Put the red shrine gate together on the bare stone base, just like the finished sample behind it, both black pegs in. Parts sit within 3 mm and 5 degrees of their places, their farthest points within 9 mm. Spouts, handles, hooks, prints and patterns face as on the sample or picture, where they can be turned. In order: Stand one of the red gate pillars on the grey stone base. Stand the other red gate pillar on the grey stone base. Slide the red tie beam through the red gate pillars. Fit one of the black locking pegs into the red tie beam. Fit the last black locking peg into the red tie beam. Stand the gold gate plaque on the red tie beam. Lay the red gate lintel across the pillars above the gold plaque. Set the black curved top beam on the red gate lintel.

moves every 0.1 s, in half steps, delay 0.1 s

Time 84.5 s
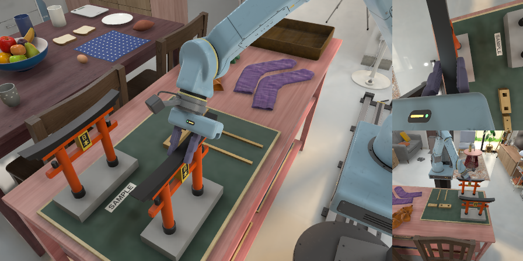C541 R489609353466578447416500554033e574523382

hold
hold
hold
R499484508
R502466518500498500503
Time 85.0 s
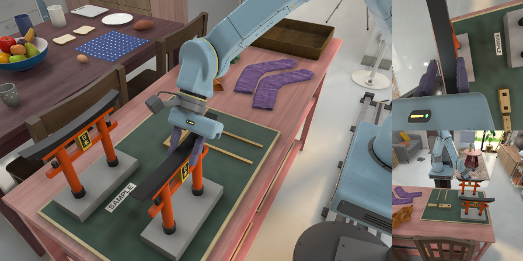C541 R489609352466578448416500554040e574523382

R514448533
R525438546500500500509
R537440562
R544452574500500500508
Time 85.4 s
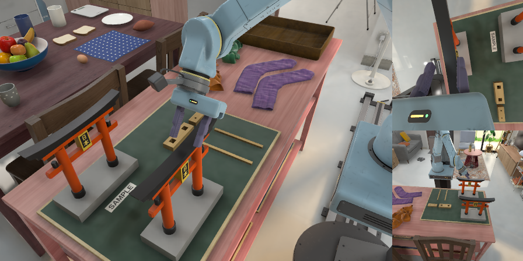C541 R492598359467578448415499553050e580519384

R544460578
R542464570500500500503
R532472551
R520482534
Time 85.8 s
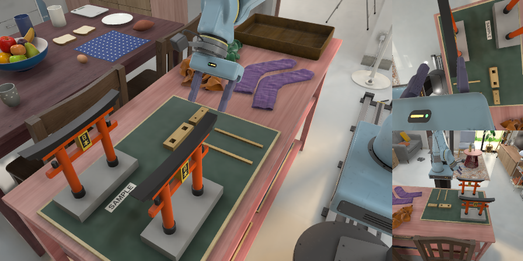C541 R501589375466578448415499553060e591512390

R508492515
R502498504
hold
hold
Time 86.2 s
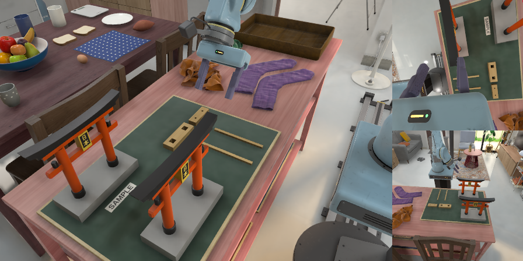C541 R504586379467578448415499553060e594511392

hold
hold
hold
hold
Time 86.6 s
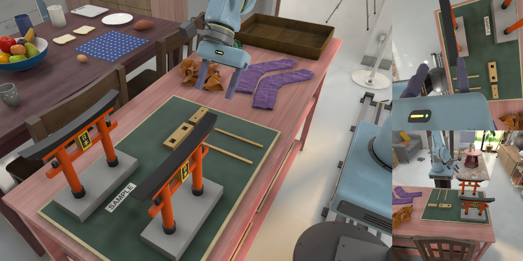C541 R504586379467578448415499553060e594511392

hold
hold
hold
hold
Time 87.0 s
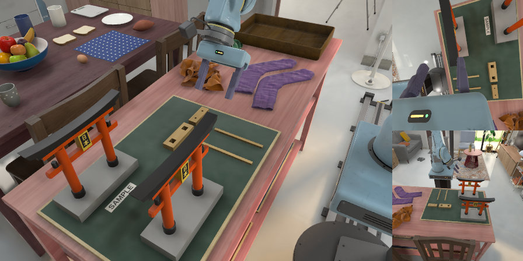C541 R504586379467578448415499553060e594511392

done
